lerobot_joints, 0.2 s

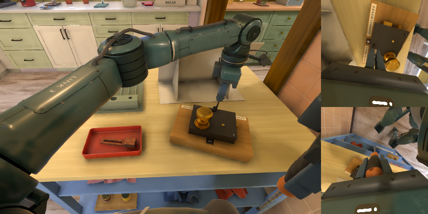R joints 130 42 -91 132 -51 90 33, 255 -121 265, -1 -1 -100, -83 55 0, 33. L joints 94 -3 -87 48 90 -95 -37, 562 -25 147, 0 1 -100, -100 -4 0, 5. Torso joints 373. Base. Head 19 42. Camera 108 28 468, 70 25 -67, 33 -94 0
{"right_j1.pos": 129.6, "right_j2.pos": 41.5, "right_j3.pos": -91.1, "right_j4.pos": 131.9, "right_j5.pos": -50.8, "right_j6.pos": 89.5, "right_j7.pos": 33.4, "right_grip.pos": 30, "left_j1.pos": 93.7, "left_j2.pos": -3.2, "left_j3.pos": -86.5, "left_j4.pos": 47.7, "left_j5.pos": 90.0, "left_j6.pos": -95.3, "left_j7.pos": -36.7, "left_grip.pos": 4, "t1.pos": 373.4, "forward.pos": 0.0, "left.pos": 0.0, "turn_left.pos": 0.0, "pan.pos": 19.5, "tilt.pos": 42.0}

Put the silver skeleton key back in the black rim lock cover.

{"right_j1.pos": 129.6, "right_j2.pos": 41.5, "right_j3.pos": -91.1, "right_j4.pos": 131.9, "right_j5.pos": -50.8, "right_j6.pos": 89.6, "right_j7.pos": 33.4, "right_grip.pos": 0, "left_j1.pos": 93.1, "left_j2.pos": -3.1, "left_j3.pos": -86.7, "left_j4.pos": 48.0, "left_j5.pos": 89.7, "left_j6.pos": -94.8, "left_j7.pos": -36.6, "left_grip.pos": 0, "t1.pos": 373.5, "forward.pos": 0.0, "left.pos": 0.1, "turn_left.pos": 0.0, "pan.pos": 19.4, "tilt.pos": 42.0}
